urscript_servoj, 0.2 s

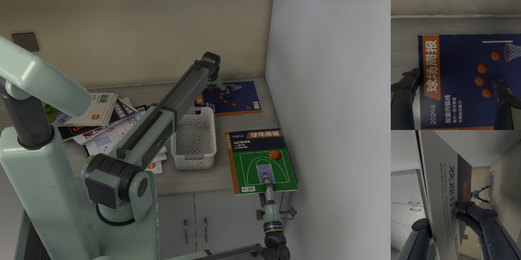R joints -25 61 155 -61 79 -126, 504 270 135, 0 94 33, 0 33 -94, 0, tips 0 -9 146, 12 6 145, -12 6 145. L joints 60 83 260 -7 -69 117, 388 821 17, 2 26 -96, 100 -7 0, 126, tips 0 76 145, 12 -74 147, -12 -77 145. Torso joints 688. Camera 222 -626 1341, 5 69 -73, 100 -9 -2
servoj([-0.4320, 1.0566, 0.155, -1.0579, 1.3834, -2.2069]) # right
rq_move(255) # right
set_thumb([0.000, -0.009, 0.146]) # right
set_index([0.012, 0.006, 0.145]) # right
set_middle([-0.012, 0.006, 0.145]) # right
servoj([1.0534, 1.4452, 0.260, -0.1218, -1.2054, 2.0460]) # left
rq_move(0) # left
set_thumb([0.000, 0.076, 0.145]) # left
set_index([0.012, -0.074, 0.147]) # left
set_middle([-0.012, -0.077, 0.145]) # left
set_torso([0.688])

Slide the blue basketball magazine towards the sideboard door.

servoj([-0.4115, 1.0463, 0.154, -0.9141, 1.5205, -2.2255]) # right
set_thumb([0.000, 0.016, 0.130]) # right
set_index([0.012, -0.010, 0.137]) # right
set_middle([-0.012, -0.010, 0.137]) # right
servoj([1.0138, 1.4368, 0.265, -0.1553, -1.2208, 2.0860]) # left
rq_move(13) # left
set_thumb([0.000, 0.073, 0.146]) # left
set_middle([-0.012, -0.073, 0.147]) # left
